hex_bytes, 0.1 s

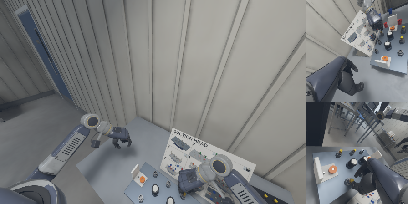R 152 623 181, 0 100 0, -100 0 -7, 7, tips 15 31 124, 16 60 126, 6 45 62, -11 43 56, -22 42 51. L -166 523 356, 0 100 0, -96 0 -27, 22, tips 15 -21 124, 15 -73 125, 6 -43 74, -10 -40 66, -21 -39 60. Base. Camera 766, 0 54 84, 100 0 0

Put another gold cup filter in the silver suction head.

80A7F76C88017FE8AECFD8008008008008008008007F381A8007F38337F380D800800800800800800800C62800800800800800800800800800800800800800800800800800800
